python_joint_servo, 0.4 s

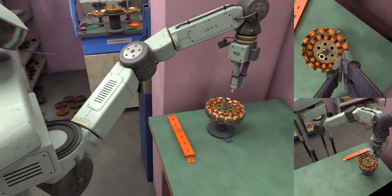R joints -30 117 84 53 -109 -110 49, 829 4 178, -1 -1 -100, 97 22 -1, 1. Torso joints 587. Camera 226 -415 557, 43 73 -54, 85 -52 -3
arm.servo_j([-0.530, 2.034, 1.464, 0.931, -1.910, -1.928, 0.858])
arm.gripper.move(0.001)
torso.move(0.587)

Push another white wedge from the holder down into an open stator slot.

arm.servo_j([-0.525, 1.993, 1.481, 0.944, -1.879, -1.881, 0.768])
arm.gripper.move(0.000)
